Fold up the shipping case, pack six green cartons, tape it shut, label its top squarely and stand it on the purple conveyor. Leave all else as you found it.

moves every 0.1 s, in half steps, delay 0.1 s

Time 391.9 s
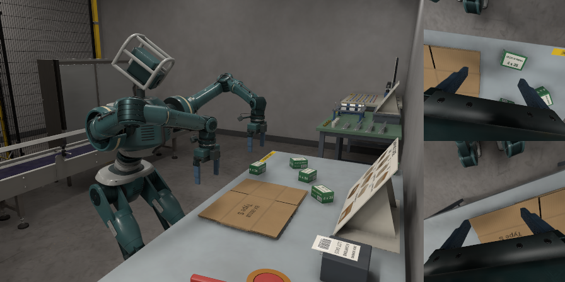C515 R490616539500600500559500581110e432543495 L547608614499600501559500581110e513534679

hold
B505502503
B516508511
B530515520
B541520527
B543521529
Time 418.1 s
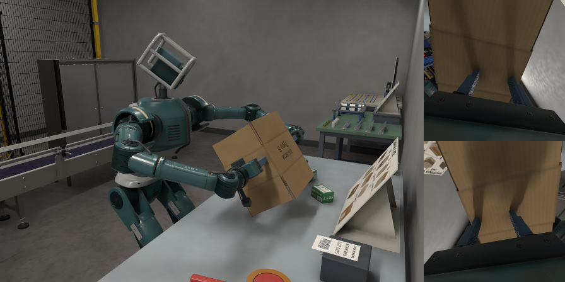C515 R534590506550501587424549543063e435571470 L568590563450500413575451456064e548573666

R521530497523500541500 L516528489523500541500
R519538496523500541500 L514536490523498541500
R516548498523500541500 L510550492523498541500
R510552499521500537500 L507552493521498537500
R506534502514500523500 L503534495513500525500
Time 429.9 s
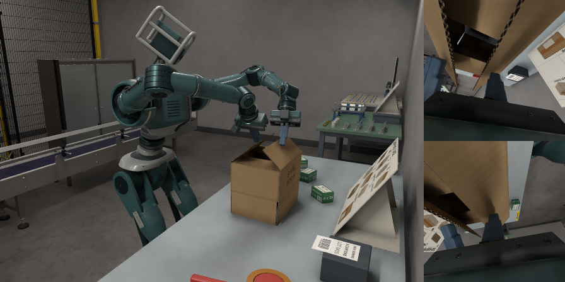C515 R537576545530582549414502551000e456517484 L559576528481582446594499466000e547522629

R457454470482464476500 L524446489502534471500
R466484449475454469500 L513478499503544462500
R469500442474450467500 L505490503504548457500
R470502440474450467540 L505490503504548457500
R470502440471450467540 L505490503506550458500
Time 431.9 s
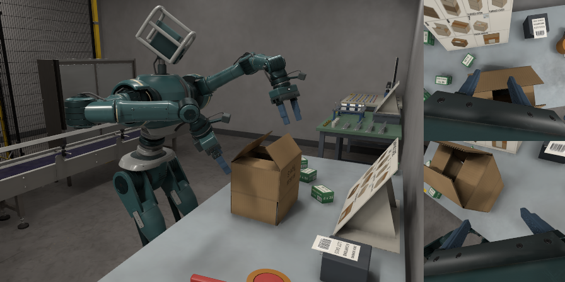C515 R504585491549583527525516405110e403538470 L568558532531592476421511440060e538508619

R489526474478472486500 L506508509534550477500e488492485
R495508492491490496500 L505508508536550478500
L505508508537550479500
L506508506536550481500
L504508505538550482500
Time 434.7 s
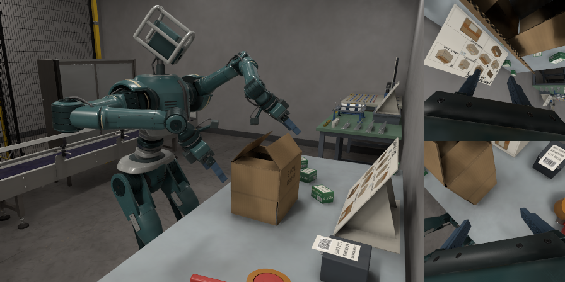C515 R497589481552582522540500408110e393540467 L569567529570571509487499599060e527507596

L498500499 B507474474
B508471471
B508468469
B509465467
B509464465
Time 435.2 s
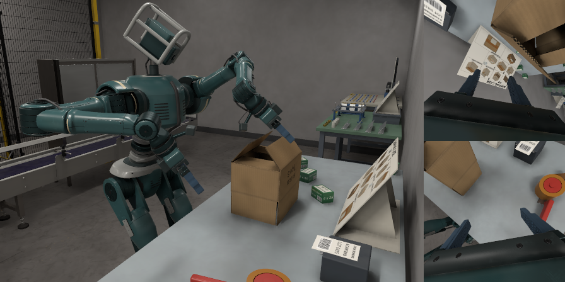C515 R478589458554582516529500404110e371540455 L555567498570571502498499600060e520507566

B510463463
B510462462
B510462463
B509463464
B509464464
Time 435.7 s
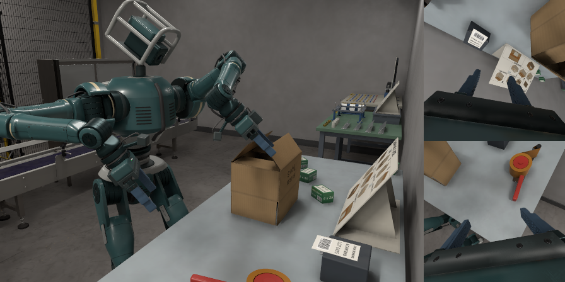C515 R454589435556582509517500401110e350540447 L535567465570571493511499599060e511507540

B509465466
B509467468
B508469470
B507472473
B507476476
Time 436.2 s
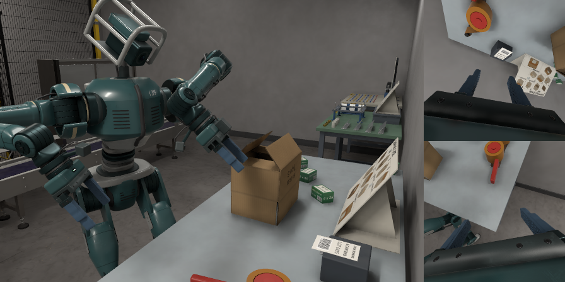C515 R427589416557582502504500400110e325540441 L511567435569571484524499597060e497507513

B506480480
B505484484
B503488488
B502492492
B501496496
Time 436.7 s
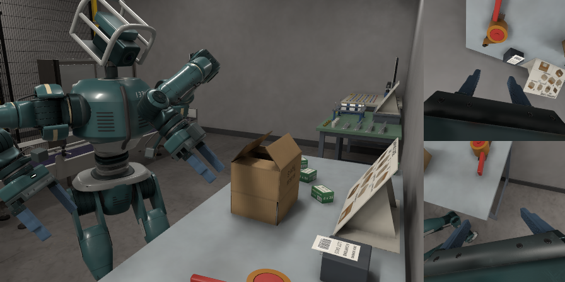C515 R411589406557582498497500400110e311540438 L496567420567571479530499595060e487507498

hold
hold
hold
hold
L494552498
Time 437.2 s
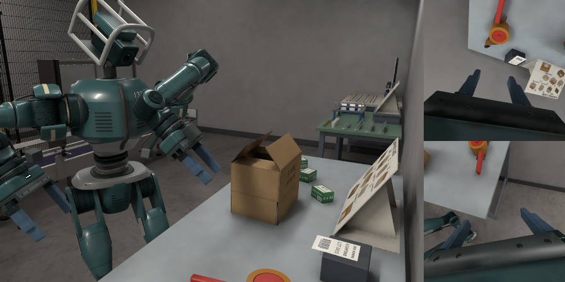C515 R409589406557582498496500400110e310540438 L495567418567571478531499595060e486507497

L489604495
L486626496500502500500
L486622496e504576472
L485622497500502500500e507592474
L488622497500502500500e502596478
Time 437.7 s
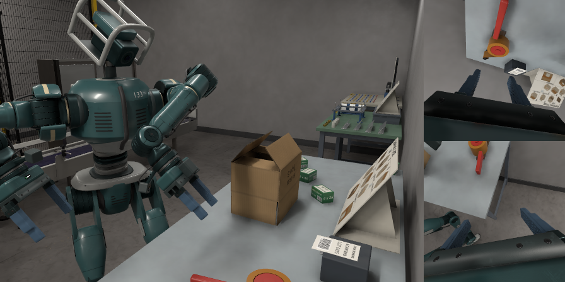C515 R409589406557582498496500400110e310540438 L492591418567571478532500595060e486520491

L486622496e498600484
L486618496e490600486
L488604497500502500500e487594494
L491584499e488576500
L493548500
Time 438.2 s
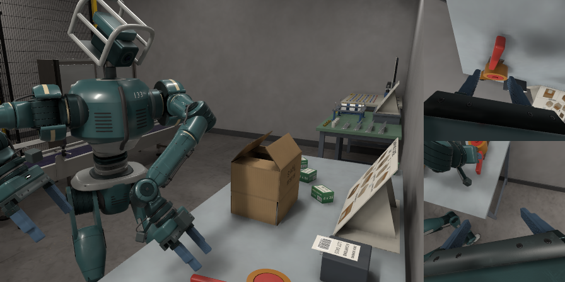C515 R409589406557582498496500400110e310540438 L489623417567571478533499595060e484547486

hold
L500500500
hold
hold
hold
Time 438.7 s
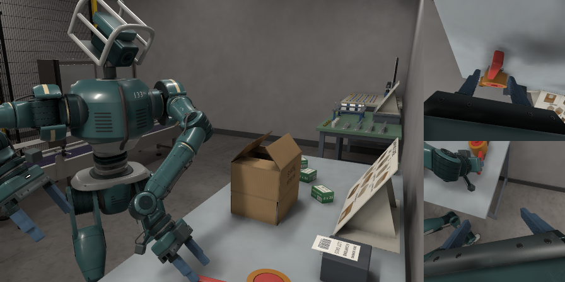C515 R409589406557582498496500400110e310540438 L488629417567571477533499594060e483553486

L519510493
L536520488498500499500
L542526487e505530508
L539526487e505534510
L538528489e500534507
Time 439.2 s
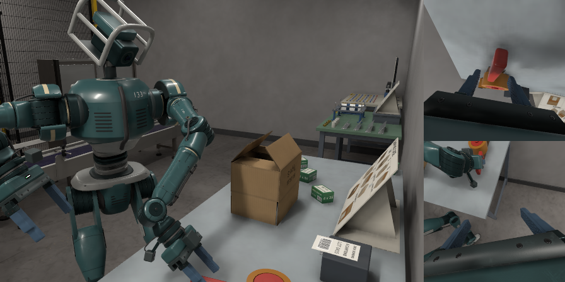C515 R409589406557582498496500400110e310540438 L495633414567571477533500594060e484556487

L535528487
L526524489
L519518493
L511510498
hold
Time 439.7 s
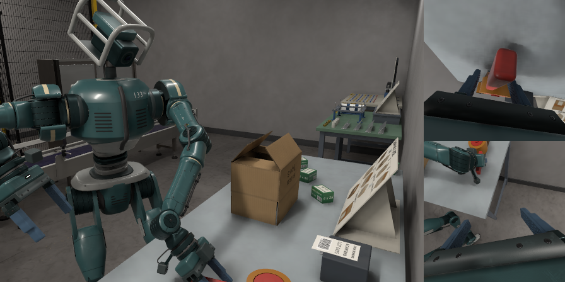C515 R409589406557582498496500400110e310540438 L503640412567571477533500594060e482564488

L500502500
L500502500500500500460
L500500500500500500460
L500500500500500500460
L500500500500500500460
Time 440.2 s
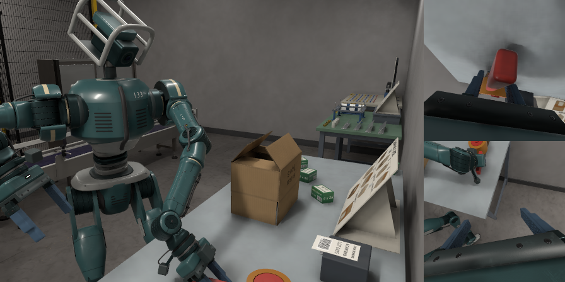C515 R409589406557582498496500400110e310540438 L503640412567571477533500594041e481565488

L500500500500500500464
hold
hold
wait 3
L500474500
L497446501499498502500
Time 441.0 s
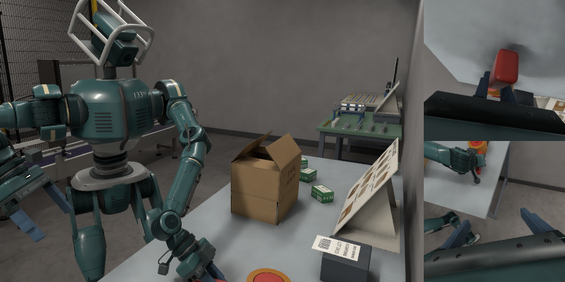C515 R409589406557582498496500400110e310540438 L503640412567571476533500594022e482564488

L491414499488490504500
L478396500476482508500
L462388499461470515500
L451390499450460522500
L446392498445456526500
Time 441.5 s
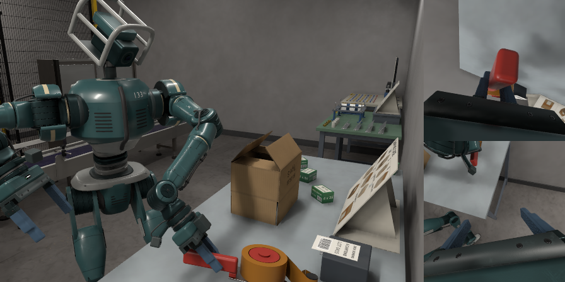C515 R409589406557582498496500400110e310540438 L498619412563573474518519596022e491549489

L448390500444454528500
L446390498445454529500
L446390498447454527500
L446390498449454531500
L446390498451456532500
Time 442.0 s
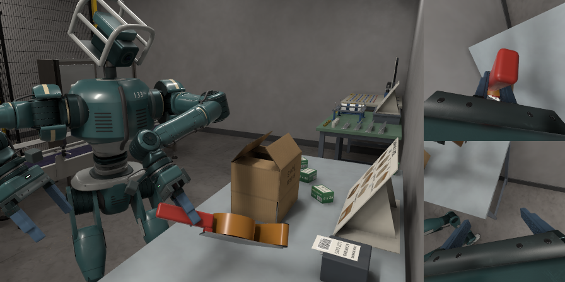C515 R409589406557582498496500400110e310540438 L483590412555575463467560573022e496536492

L446390498452456533500
L445392500453454536500
L445392500454454537500
L445392500454454537500
L445392500457454541500e472474491
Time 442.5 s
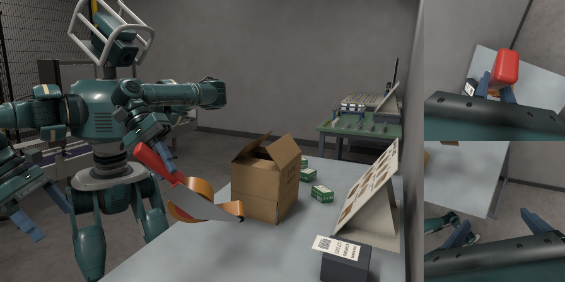C515 R409589406557582498496500400110e310540438 L467557412546575451420558513022e492525492

L447392501458456542500
L447392501460456543500
L445394500461456546500
L445392500461454546500e455444504
L452400500463458543500e457436511
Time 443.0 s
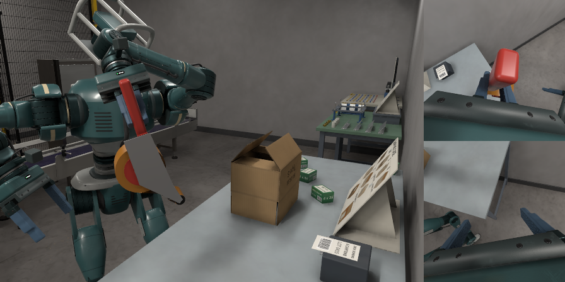C515 R409589406557582498496500400110e310540438 L454531412537573443408519465022e485519491

L470436502476474525500e473458509
L490478501492492509500e491486503
hold
hold
hold
